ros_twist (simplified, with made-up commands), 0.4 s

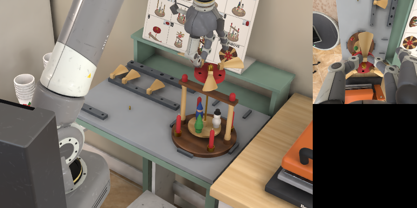R 622 -172 304, 10 1 -99, 96 -25 10, 9, tips 0 -17 176, 30 95 176, 0 16 178, -30 98 175. Camera -658 -502 1095, 76 28 -59, 35 -94 2

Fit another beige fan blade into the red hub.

twist: {linear: {x: 0.000, y: 0.001, z: -0.011}, angular: {x: 0.00, y: 0.00, z: 0.00}}
gripper: {position: 0.000}
thumb: {thumb_x: 0.000, thumb_y: 0.000, thumb_z: 0.000}
index: {index_x: 0.000, index_y: 0.000, index_z: 0.000}
middle: {middle_x: 0.000, middle_y: 0.000, middle_z: 0.000}
ring: {ring_x: 0.000, ring_y: 0.000, ring_z: 0.000}
